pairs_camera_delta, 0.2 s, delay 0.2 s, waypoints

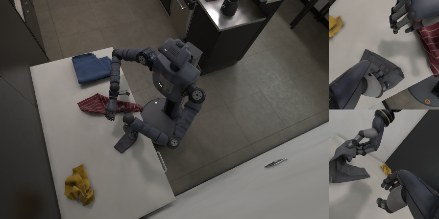R -381 58 1450, -14 81 57, -2 57 -82, 30, tips 15 24 124, 21 69 125, 4 69 125, -13 70 122, -28 72 109. L -221 124 1402, 45 11 89, 78 -54 -33, 2, tips 17 -43 122, 17 -62 126, 5 -58 124, -12 -53 122, -27 -55 109. Base. Camera 2252, 11 -41 -90

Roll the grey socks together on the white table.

R: position x=+0 y=+0 z=+0 grip=-1 thumb thumb_x=+0 thumb_y=+0 thumb_z=+0 index index_x=+0 index_y=+1 index_z=+0 middle middle_x=+0 middle_y=+0 middle_z=+0 ring ring_x=+0 ring_y=+0 ring_z=+0 little little_x=+0 little_y=+0 little_z=+0 | L: position x=+28 y=-6 z=+23 rotation rx=-0.9 ry=+2.2 rz=+6.5 grip=-2 thumb thumb_x=+4 thumb_y=-34 thumb_z=-21 index index_x=+3 index_y=+26 index_z=-11 middle middle_x=-1 middle_y=+10 middle_z=-5 ring ring_x=+0 ring_y=+0 ring_z=+0 little little_x=+0 little_y=-1 little_z=+0 | base forward=+0 left=+0 turn_left=+0.0
